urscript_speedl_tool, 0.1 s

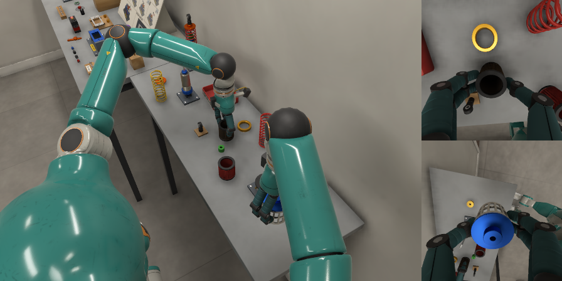R 99 640 377, 0 100 0, -75 0 -66, 50, tips 0 -34 145, 12 33 146, -12 34 147. L -2 780 750, 1 100 1, 31 0 -95, 41, tips 0 30 145, 12 -29 147, -12 -28 147. Base. Camera 826, -5 75 66, 100 7 0

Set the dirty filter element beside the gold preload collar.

speedl(in_tool([0.000, 0.000, 0.000, 0.00, 0.00, 0.00]), a=5) # right
rq_move(183) # right
set_thumb([0.000, 0.000, 0.000]) # right
set_index([0.000, 0.000, 0.000]) # right
set_middle([0.000, 0.000, 0.000]) # right
speedl(in_tool([0.000, 0.000, 0.000, 0.00, 0.01, -0.05]), a=5) # left
rq_move(199) # left
set_thumb([0.000, 0.056, 0.015]) # left
set_index([0.000, -0.045, 0.010]) # left
set_middle([0.000, -0.045, 0.010]) # left
set_base([0.000, 0.000, 0.00])
